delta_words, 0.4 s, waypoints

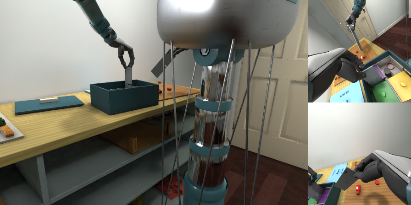R 112 27 1124, -77 57 -29, -36 0 93, 0, tips 15 41 124, 24 51 126, 6 53 125. L -129 85 977, 15 99 -6, -70 7 -71, 11, tips 14 -33 124, 24 -59 125, 6 -60 125. Base. Camera 1068, 1 27 96, 100 -2 0

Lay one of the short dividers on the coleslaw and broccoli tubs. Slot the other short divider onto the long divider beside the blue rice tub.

R right 0 open 1t510546468i490469480m499479487 L right 8 up 28 away 4 ccw 9 tipright 5 open 5t501502500i500496500m501497500 B500500500
